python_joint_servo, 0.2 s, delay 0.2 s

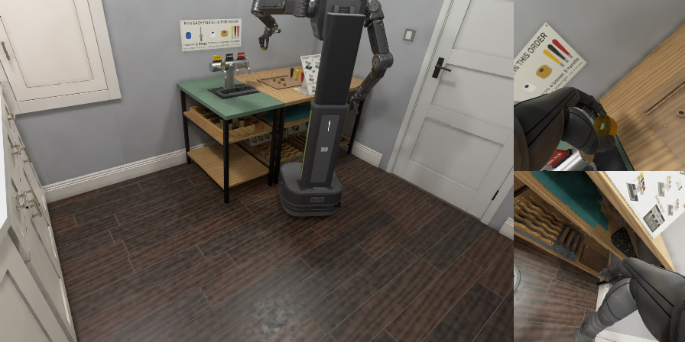R joints -40 13 0 83 1 -11 -2, 164 -299 723, -7 -19 -98, 99 13 -10, 81, tips 13 -10 103, 18 89 104, 3 90 105, -11 90 102, -24 88 86. L joints 86 50 -113 85 48 -55 87, 611 337 1058, 1 0 -100, -87 -49 0, 29, tips 14 -17 105, 21 -58 106, 5 -59 105, -9 -36 47, -18 -35 42. Torso joints 926. Base. Camera -1842 671 1515, 83 -11 -55, -10 -99 5
right.servo_j([-0.694, 0.221, 0.004, 1.455, 0.024, -0.199, -0.035])
right.gripper.move(0.081)
right.move_thumb(0.013, -0.010, 0.103)
right.move_index(0.018, 0.089, 0.104)
right.move_middle(0.003, 0.090, 0.105)
right.move_ring(-0.011, 0.090, 0.102)
right.move_little(-0.024, 0.088, 0.086)
left.servo_j([1.508, 0.872, -1.968, 1.482, 0.832, -0.954, 1.525])
left.gripper.move(0.029)
left.move_thumb(0.014, -0.017, 0.105)
left.move_index(0.021, -0.058, 0.106)
left.move_middle(0.005, -0.059, 0.105)
left.move_ring(-0.009, -0.036, 0.047)
left.move_little(-0.018, -0.035, 0.042)
torso.move(0.926)
base.move(0.000, 0.000, 0.000)

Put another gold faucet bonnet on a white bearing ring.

right.servo_j([-0.692, 0.220, 0.003, 1.452, 0.024, -0.198, -0.035])
left.servo_j([1.557, 1.195, -1.966, 1.683, 0.815, -0.967, 1.450])
left.gripper.move(0.014)
left.move_thumb(0.014, -0.035, 0.101)
left.move_index(0.019, -0.048, 0.103)
left.move_middle(0.005, -0.051, 0.102)
left.move_little(-0.018, -0.034, 0.043)
